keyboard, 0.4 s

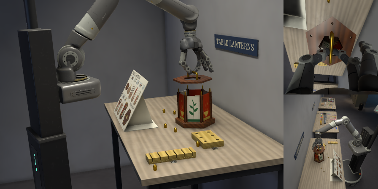R 241 324 1846, 2 100 0, 95 -2 31, 5, tips 0 -14 176, 30 95 177, 0 14 178, -30 94 177. Base. Camera 614, -1 23 97, 100 6 0

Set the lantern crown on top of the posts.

> d6 f32 w6 x5
